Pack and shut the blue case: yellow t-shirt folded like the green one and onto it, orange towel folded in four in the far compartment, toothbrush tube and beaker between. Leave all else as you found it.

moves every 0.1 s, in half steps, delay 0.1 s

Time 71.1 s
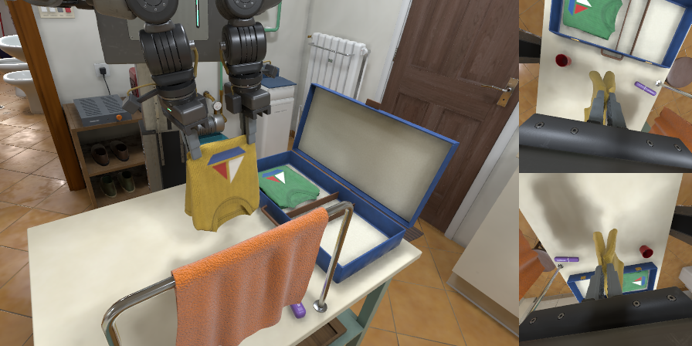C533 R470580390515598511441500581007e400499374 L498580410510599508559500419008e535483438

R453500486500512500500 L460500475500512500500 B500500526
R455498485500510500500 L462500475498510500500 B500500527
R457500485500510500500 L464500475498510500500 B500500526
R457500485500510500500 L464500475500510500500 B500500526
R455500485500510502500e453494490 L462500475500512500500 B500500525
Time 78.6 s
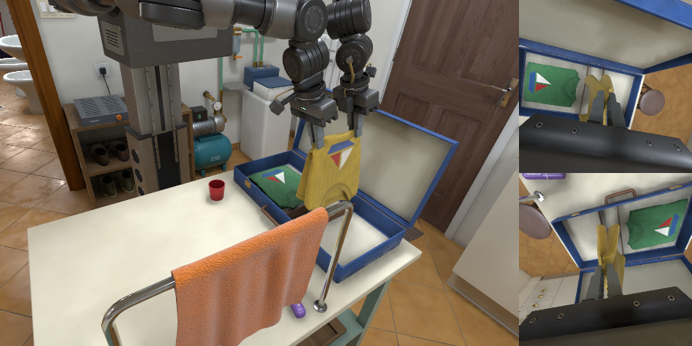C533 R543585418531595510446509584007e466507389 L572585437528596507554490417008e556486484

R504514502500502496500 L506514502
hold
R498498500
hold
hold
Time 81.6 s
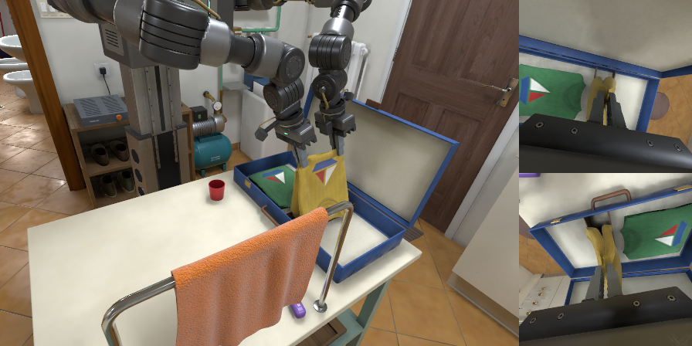C533 R535605428536593507448514584007e464521388 L564605447532595504553485416008e562500487

R482516527498500496500 L484518527500500496500
R482516525 L484518525
R482518525500500498497 L482518527
R482516525498500498500e505510508 L482518525500500498500
R482518525498500498500e505510508 L484518525498500496500
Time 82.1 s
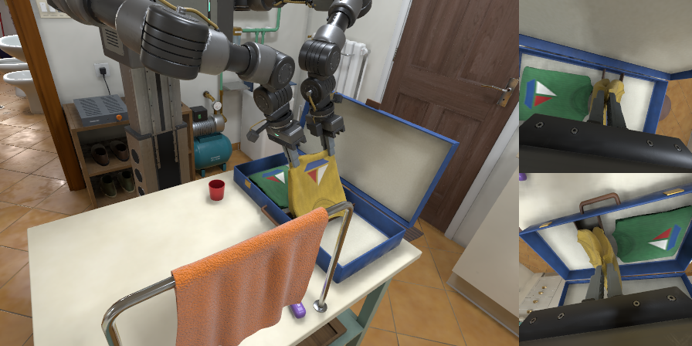C533 R531609434538592506448516584007e464525389 L560609454534594503553484417008e563504488

R484518525e505510508 L484518525
R484520525500500498500 L484518527
R482518525 L484520525500500498500e500514500
R482520525498502498500 L482520525e498514496
R484520523 L484520523e498514496
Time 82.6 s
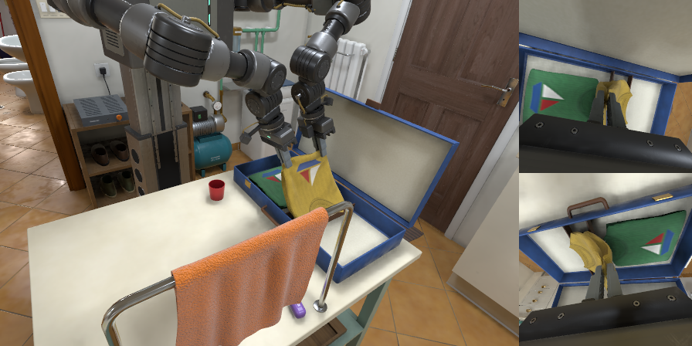C533 R527614441540592505448518584007e465529391 L556614460536593502552482417008e563507488

R484522525500500498500 L484522525498500498500e502518498
R484520523500500498500 L484522525e500520500
R484520525 L484520523e500516498
R484520523498500498500 L484520523500502498500
R484522523 L484522523
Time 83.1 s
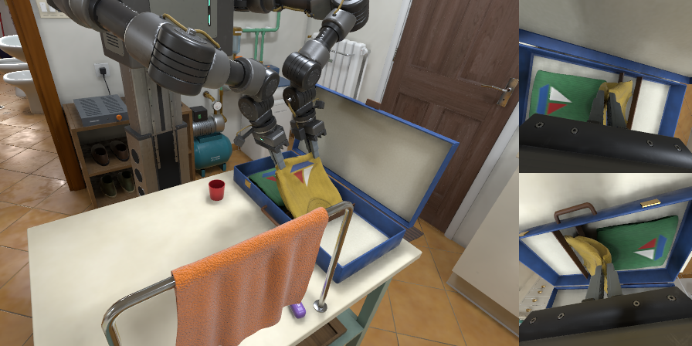C533 R523619447541591504449519584007e465533393 L552619466537593501552480417008e563511488

R484522523500500498500 L484524525500500498500
R484522523 L486522523
R484522523500500498500 L486522523500500498500
R487518519 L487518519
R489514515 L489514515
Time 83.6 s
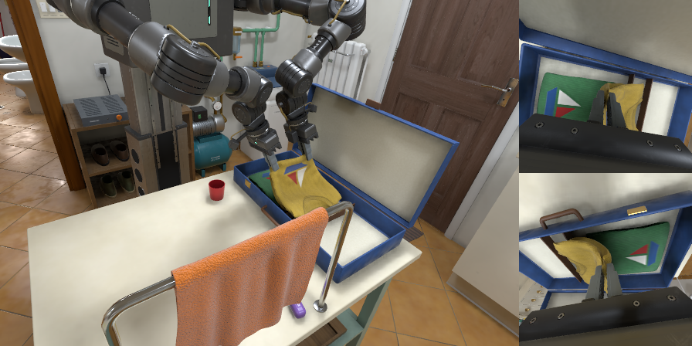C533 R519625452542591504449520584007e465539396 L549625472538592501551480417008e562517487

hold
hold
L500500500
hold
hold
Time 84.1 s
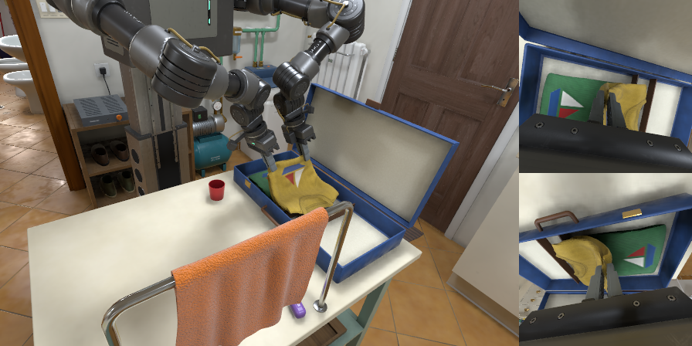C533 R519626453542591504449520584007e465540397 L548625472538592501551480417008e562518487

hold
hold
hold
hold
R496504504 L498504504
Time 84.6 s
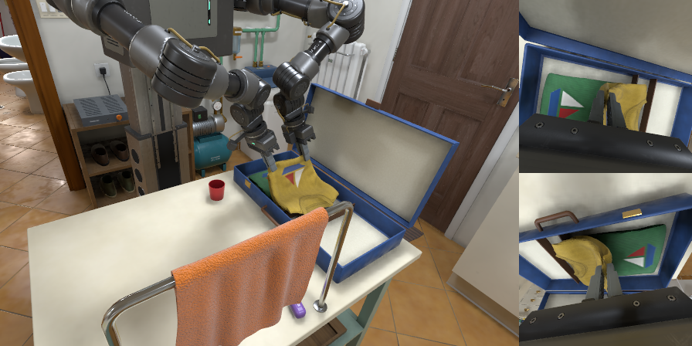C533 R519626453542591504449520584007e465540397 L548625472538592501551480417008e562518487

R493508511 L495508508
R489512517498500498500 L491512517498500498500
R488514521 L490516521
R488518521498502496500 L488518523500500496500
R486518521 L488518523500500496500
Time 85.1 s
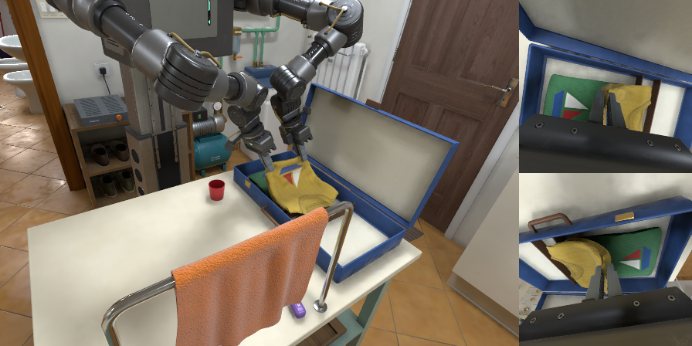C533 R517629457543590503450522584007e466543399 L546629476539592500551478417008e561522487

R486518521500500498500e503516512 L486518521
R486516523500500498500e505514516 L486518523
R486516523 L486518523498500498500
R486516523498500498500 L486518525
R486518523498500498500 L486518523
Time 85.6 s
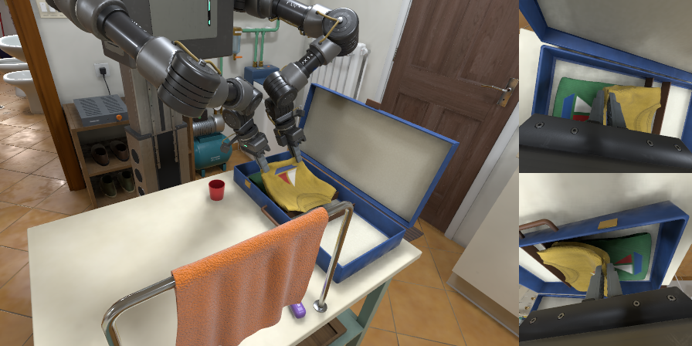C533 R513633462544590502450523584007e466548403 L542633482541591499551477417008e559529486

R486518523 L486516521500502498500
R484518521 L486518521
R483516519498500498500 L486518521498500498500
R484516521 L486518523e485524493
R486516523498500498500 L486516523498500498500
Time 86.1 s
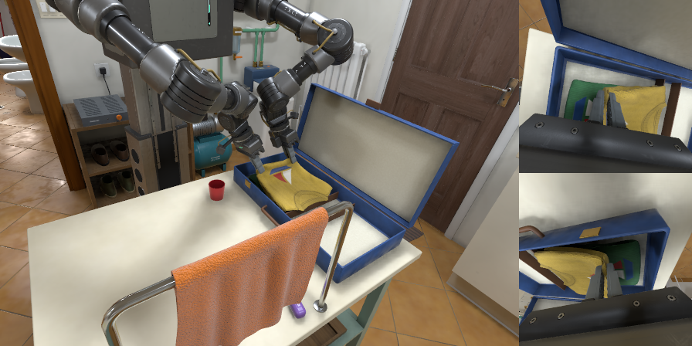C533 R509638468546589501450524583007e466553408 L539637487542591498550475417008e557535485

R486516523 L486516523
R484516523e504512522 L484516523
R482514525e502514522 L484514525
R484510523e491526519 L484512525
R486508521e485532511 L488508521
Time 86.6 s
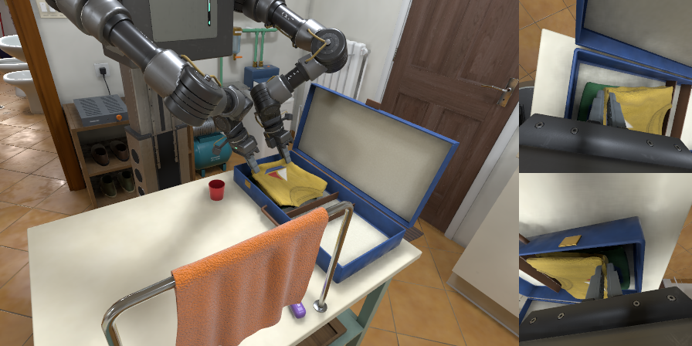C533 R506641474546589500451525583007e466557412 L535641493542591498550475417008e553541484

R489506515e485528507 L489506515
Re490516505
R498502502 L498502502
hold
hold
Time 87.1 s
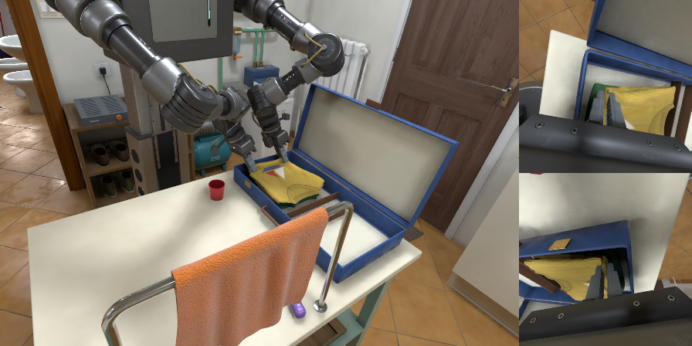C533 R504642476546589501451525583007e464561413 L533642495542591498550475417008e552543484

hold
R498504500 L500504502
R498508502 L498508504
L498508504
R498502502
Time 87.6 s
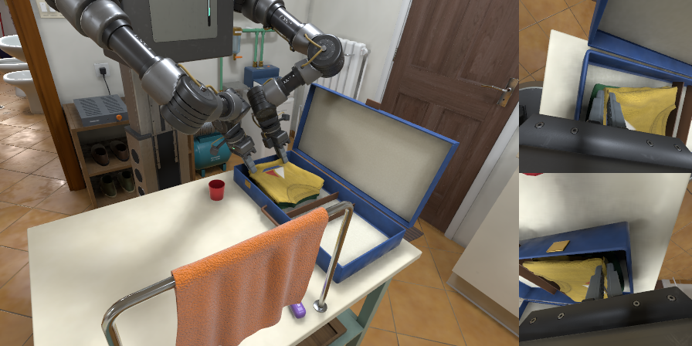C533 R504643476546589501451525583007e463562414 L533643495542591498550475417008e552544484

hold
hold
hold
R500498500500500500521 L500500500500500500520
L502498498
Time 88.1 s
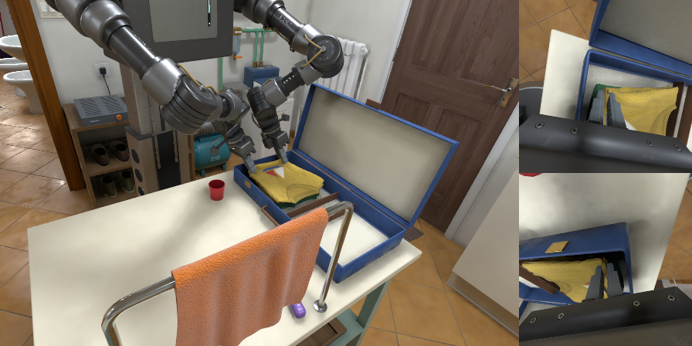C533 R504643476546589501451525583007e463562414 L533643495542591498550475417012e552544484

R502496498 L502496498
R502494498 L500494498
R500494498 L498494500
R498494500 L500494500
R500494500 L500494500
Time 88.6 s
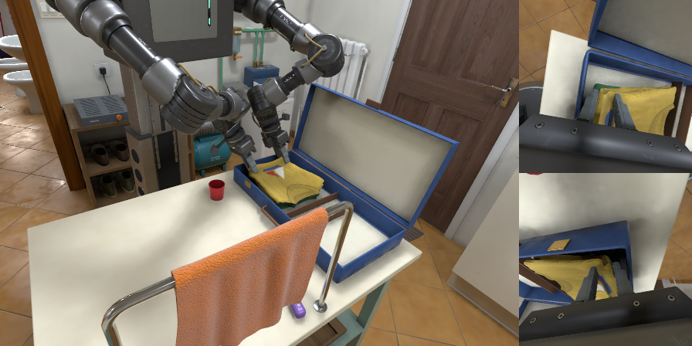C533 R504642476546589501451525583028e463561413 L533642495542591498550475417028e552543484

hold
hold
hold
R496488500 L500490502
R492474499500500498500 L498480502498500500500
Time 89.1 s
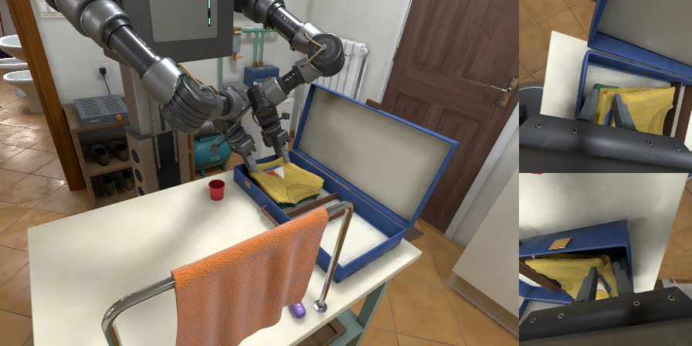C533 R504641476546589501451525583028e464561413 L533641495542591498550475417028e552543483

R486460495502500498500 L498466502498500502500
R481450491e505486488 L498458500498500502500e498460480
R483446485e511476489 L500454498498500504500e498448474
R484444481500500502500e523458492 L500456494498500504500
R488446475500500504500e531438488 L501456490500500506500
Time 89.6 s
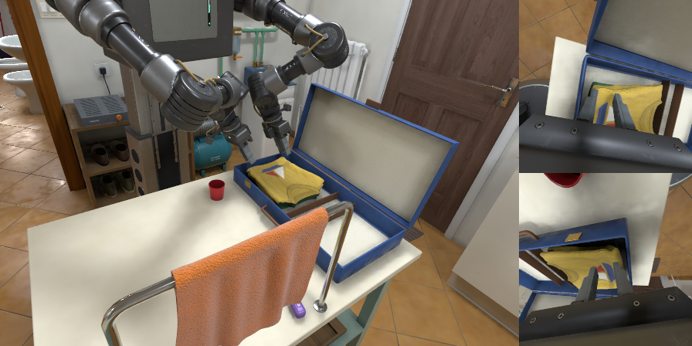C533 R500629473547588502451524584028e465557410 L533631495540592496550475417028e552533479

R488448473500500506500e535422485 L503458486502500506500
R490452469501500508500e532414479 L505458484503500508500
R489450467501500510500e526412478 L502458480503500508500
R489450465501500510500e520412476 L502458478503500508500
R489450465501500510500e514412477 L500458478503500508500
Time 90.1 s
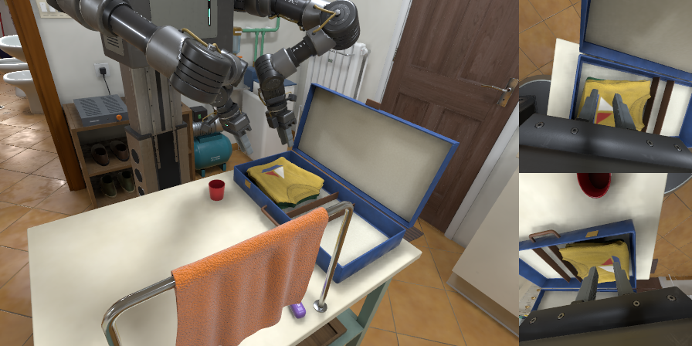C533 R498616466541591503449520584028e472536405 L534621491534594498552479417028e558519482

R489452465501500508500e510410473 L502456480503500508500
R491450467501500508500e502420474 L502456478503500508500
R493450466501500510500e493432466 L504456478501500508500
R493450466501500510500e489430467 L504458476501500508500e518458531
R493452464501498510500e488422471 L506456473501500508500e518458531
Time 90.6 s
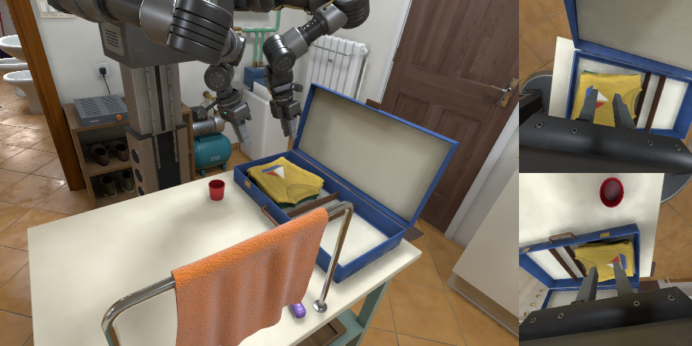C533 R495604457534594503448516584028e472517398 L535610485528596499553484417028e563506488

R495452464501498510500e484426473 L506456471503500508500e514456527
R497452464501500510500 L506456471503500508500
R497452462501500510500 L506456471501500508500
R497454460501500510500 L506458469501500508500
R497454460501500510500 L506458469501500508500
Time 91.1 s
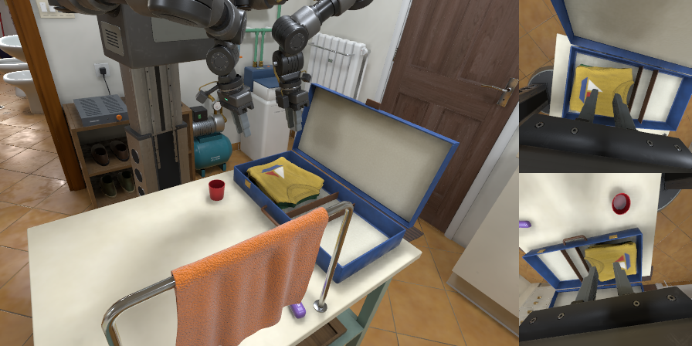C533 R494592448526596504446511584028e466502390 L536599478521598500554488417028e566495495

R499454460499500510500 L507456467503500508500
R499456460499500510500 L507458467503500508500
R501464468499500510500 L506464471
R500474476501500508500 L504474480500500504500
R501486488
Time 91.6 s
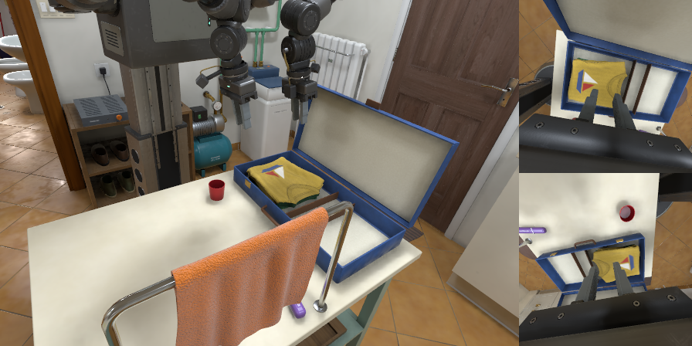C533 R494583439519598504445507584028e460493385 L538590471516599502554492416028e566487499

R500494494 L502496496500498502500
hold
R500500500
hold
B503500496
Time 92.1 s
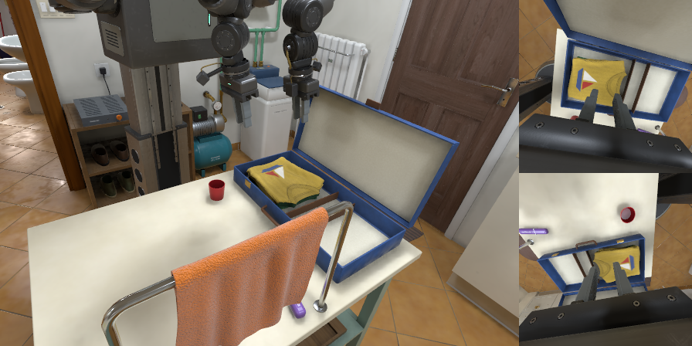C533 R494582439518598504445507584028e459493384 L538589470515599502555493417028e567486499

B511500484
B522499467
L501502492 B532499450
B540498439
R499504488 L501502488502502500500 B545497432
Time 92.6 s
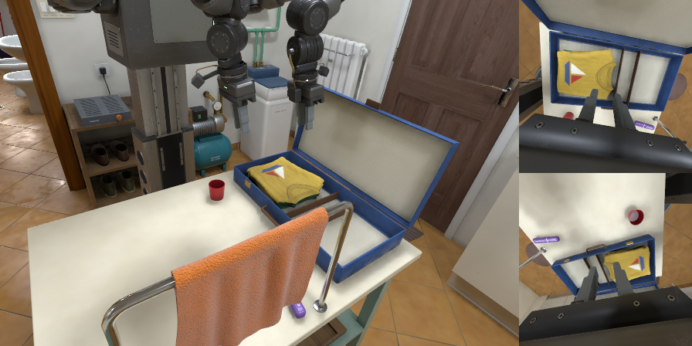C533 R493582422518598501457507590028e451493372 L540589448515599499544493410028e572486472

B546497429
L496498500 B544497433
B537498444
B529499457
R500498506 B518499474
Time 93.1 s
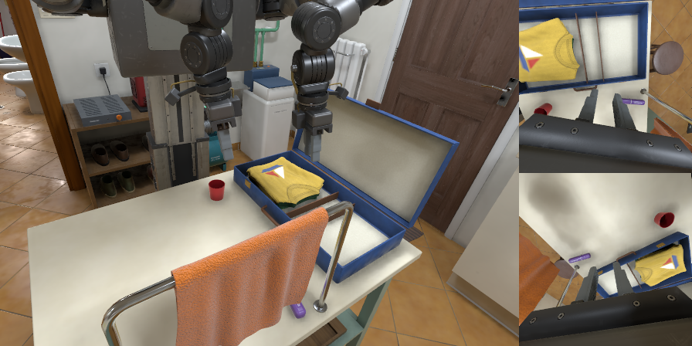C533 R485582392518598498477506597028e434493354 L537590408515599497523494403028e574486426

L501498510
R503496510
L501496510
L500498504
hold
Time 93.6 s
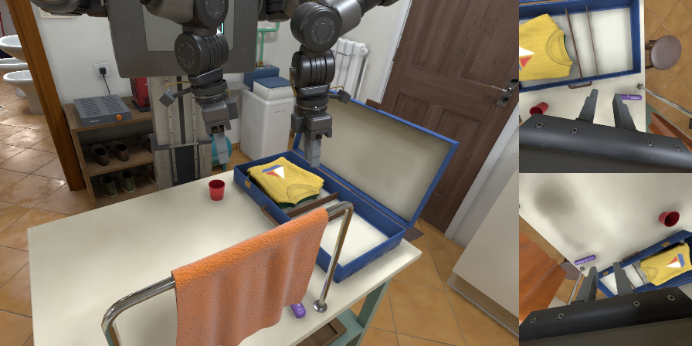C533 R485582392518598497479507597028e433493352 L537589406515599496521493402028e574486422

hold
hold
hold
hold
R497490490500498500526 L498486494500498500526
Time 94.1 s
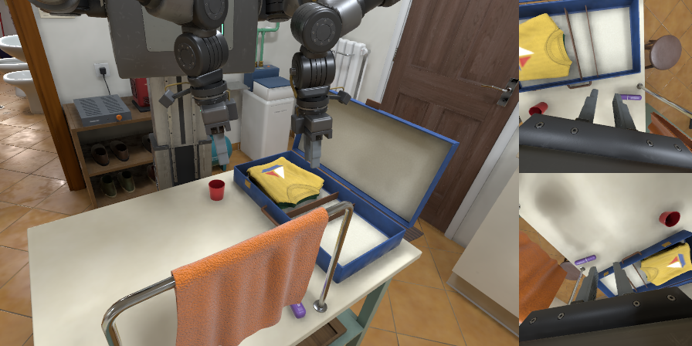C533 R485582391518598497479507597028e433493352 L537589405515599496521493402028e574486422

R496480472500496502500 L494474480498496502500
R494466452498494502500 L489458463498494502500
R491458440498494504500 L484448453498494502500
R491454435498492504500 L484442449498492504500
R491456433498492506500 L484444449498492504500
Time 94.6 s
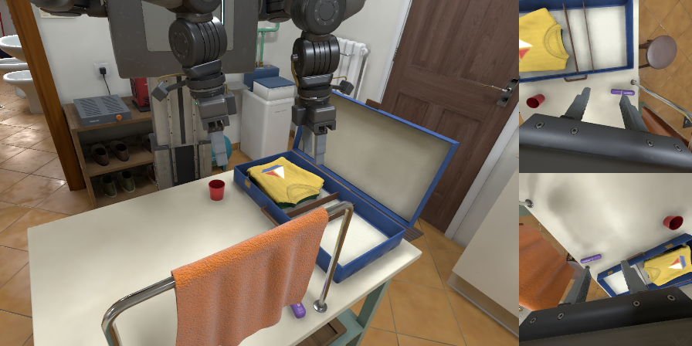C533 R483574380516599497474507596054e424487350 L534579397513599496526492404054e571479423

R493458432496492506500 L488448447498490504500
R494460428496492506500e470466500 L488452445498490504500
R494466426498490504500e473454508 L487456441498490504500
R494470424498490504500e479454510 L485462441498490504500
R494474422498490506500e489468509 L483466439498490504500
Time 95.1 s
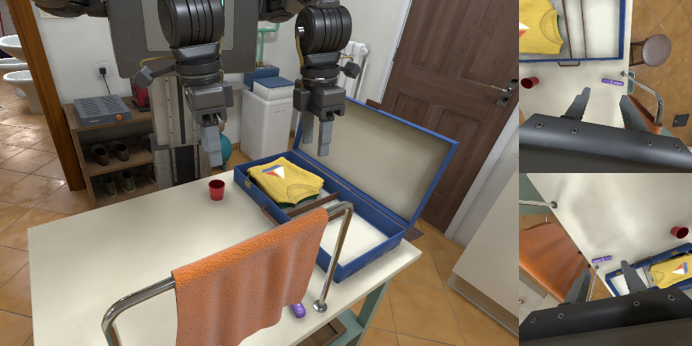C533 R482565362512599497466507594054e417477351 L531568383510599496534492406054e566473421

R494478422498490506500e492482505 L485470439498490504500
R494482422498490506500 L485476437498490506500
R496482420496490506500 L485478437498488506500
R498484420496488506500 L485480435498488506500
R498486422498488506500 L485480435498490504500e456496475
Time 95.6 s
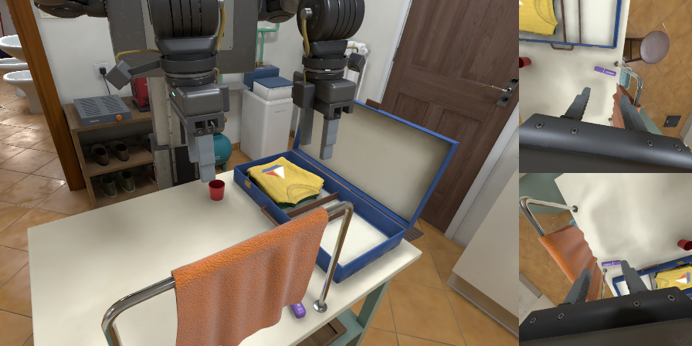C533 R481560342507600496457506590054e417474352 L527561367506600496543493410054e558472416

R498488422498488506500 L487482435500490504500
R500490422498490506500 L487486435500488504500
R502494422500490506500 L491492435500488506500
R504500421502490506500 L495498432502490506500
R506520429502490504500 L499518438502492504500
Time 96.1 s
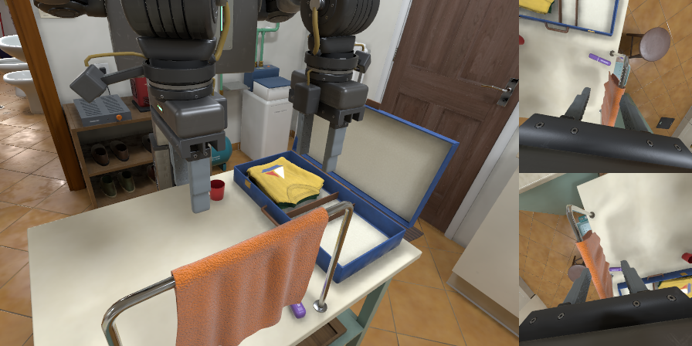C533 R481558323502600498448503586054e427475355 L524558351502600497552497414054e545474409

R507542441502492504500 L502538446504492502500
R505548458 L503544460502494502500
R506538473502498502500 L502536472502498502500
R503520488 L501522488
hold
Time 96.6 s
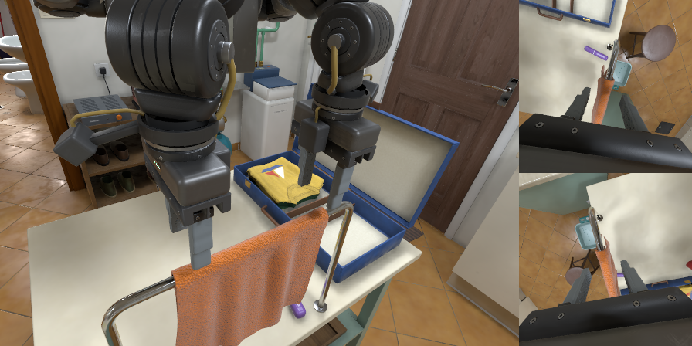C533 R482567313500600501445499583054e438485357 L525567341500600500555500416054e535484402

R498500502498500500500
L500498502
hold
hold
hold
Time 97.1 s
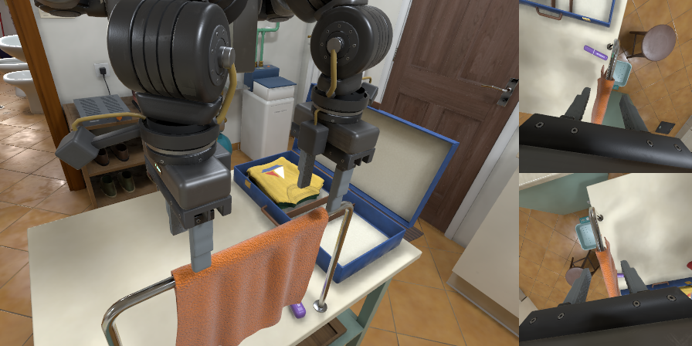C533 R482567313500600500445500583054e437485356 L525567341500600500555500416054e535484402

R502506500 L500506502500498500500
R500512502 L500512502
R500522500 L500522500
R500528498 L500526498
R500532496 L500532498
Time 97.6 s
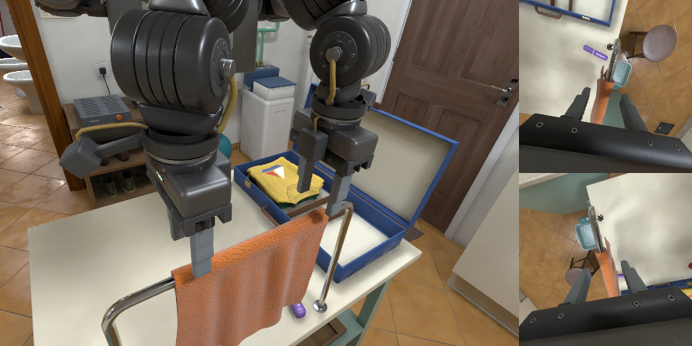C533 R482571313500600500445500583054e437488356 L525571341500600500555500417054e536487402

R500532496 L500532498
R500530498 L500532500
R500530500 L498528500
R500524500 L498524502
R500518498 L500518500
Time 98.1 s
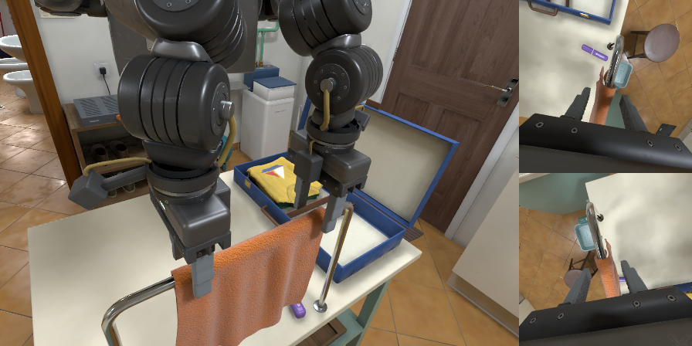C533 R482578312500600500445500584054e438493355 L525578341500600500555500417054e536492401

hold
R500504500 L500504500
hold
hold
R500500502500500500497 L500500502500500500497
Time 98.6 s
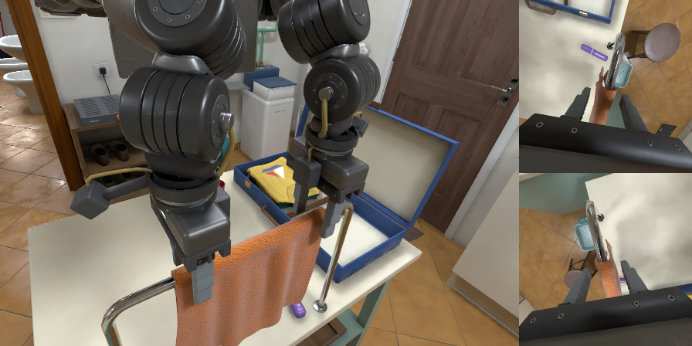C533 R482579312500600500445500583054e438494355 L525579341500600500555500417054e536492400

hold
hold
R500500500500500500497
L500498500500500500497
R498500500500500500497
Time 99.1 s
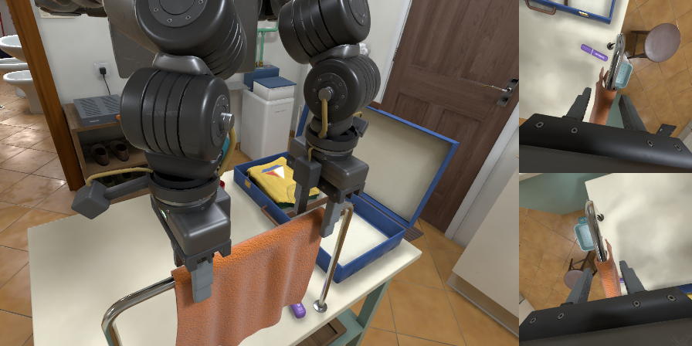C533 R482579312500600500445500583050e438494355 L525579341500600500555500417048e536492400

L500500500500500500497
R500498500500500500497
L500500500500500500497
R500500500500500500497
L500498500500500500497
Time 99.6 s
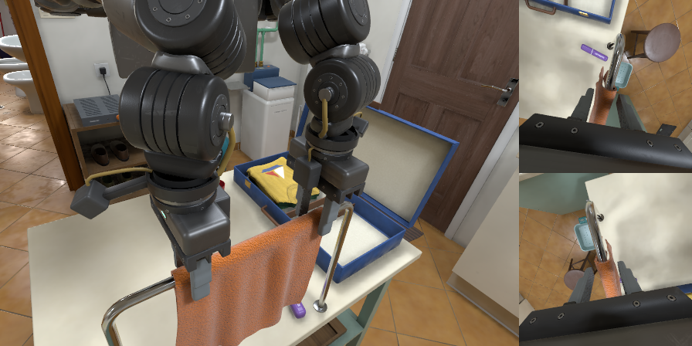C533 R482579312500600500445500583041e438494355 L525579341500600500555500417042e536492400

R500500502500500500497
L500500500500500500497
R500498500500500500497
L500500502500500500497
R500500500500500500497
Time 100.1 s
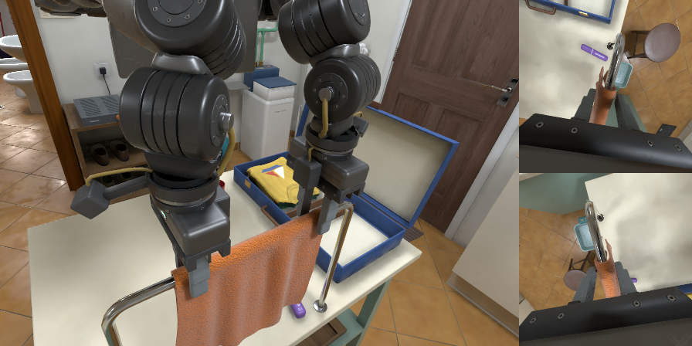C533 R482579312500600500445500583035e438494355 L525579341500600500555500417033e536492400

L500500500500500500497
R500500502500500500497 L500500500
L498500500500500500497
R500500500500500500497
L500500500500500500497
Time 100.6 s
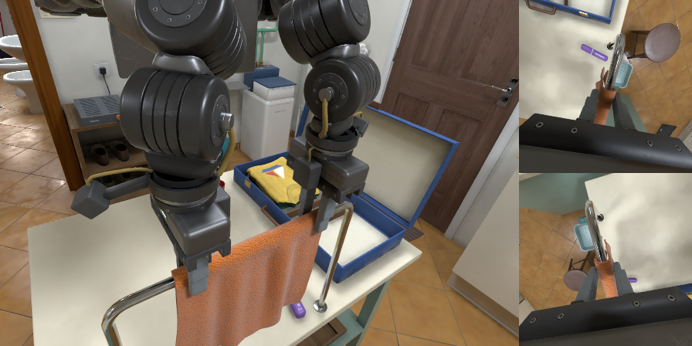C533 R482579312500600500445500583026e438494355 L525579341500600500555500417027e536492400

R500500500500500500497
L500500502500500500497
R500498500500500500497
L500500502500500500497
R500500500500500500497
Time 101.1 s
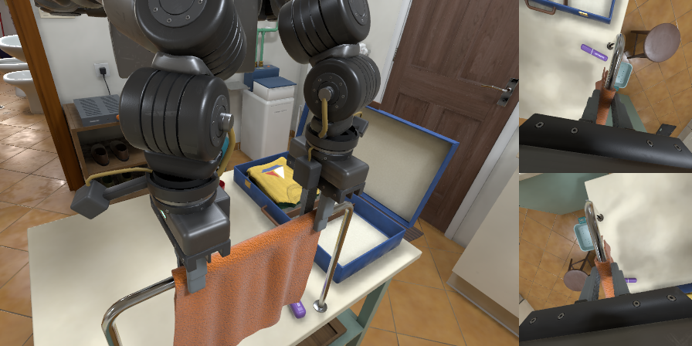C533 R482579312500600500445500583021e438494355 L525579341500600500555500417021e536492400

hold
hold
hold
hold
hold
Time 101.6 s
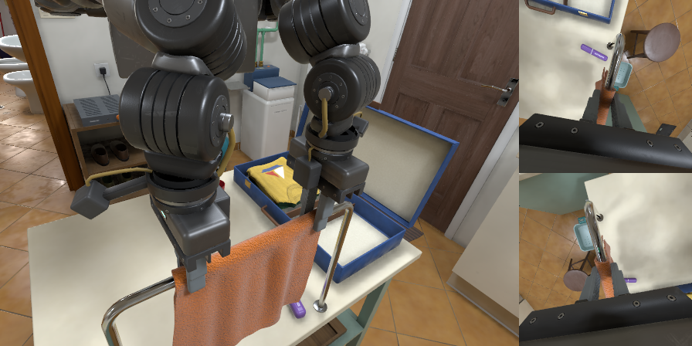C533 R482579312500600500445500583020e438494355 L525579341500600500555500417021e536492400

hold
R500498500 L500498502
hold
R500496498 L500496502
R500494500 L498494502
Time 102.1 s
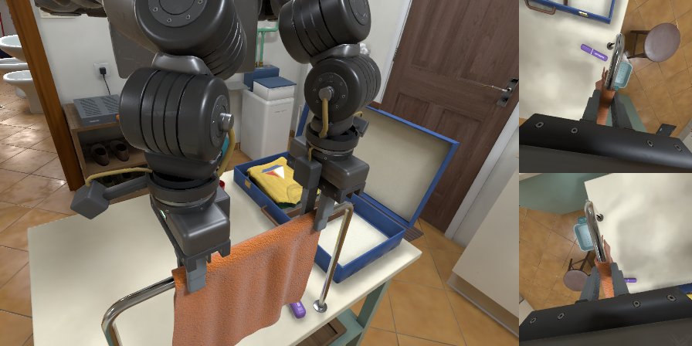C533 R482579312500600501445499583020e438494355 L525579341500600500555500417021e536492400

R500492500 L498492500
R502492500 L498494500
R500492500 L498494502
R500492500 L500492502
L500492502
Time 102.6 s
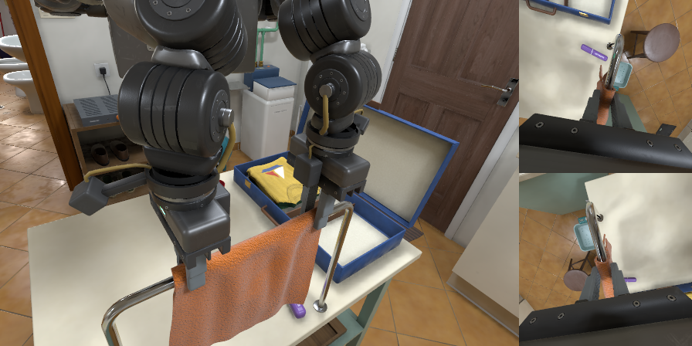C533 R482578312500600500445499583020e438493355 L525578341500600500555500417021e536492401

R500494500 L498492502
R500492500 L498492502
R500492500 L498492502
R500492500 L498494502
R500494500500500498497 L498494502500500500497
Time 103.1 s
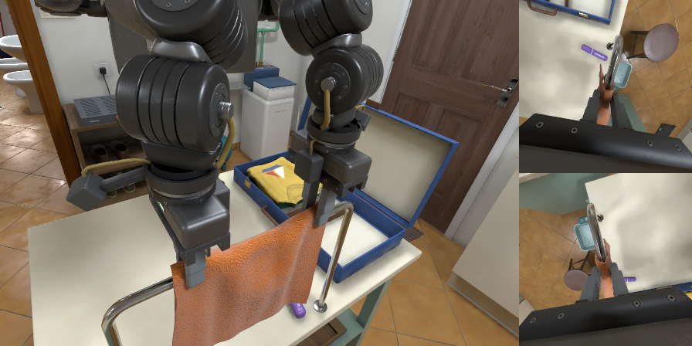C533 R482577312500600500445499583019e438492355 L525576341500600500555500417020e536491401

R500494500
R500496500 L498494500
R500494502500500500497
L500494500502500500497
R500494500498500500497
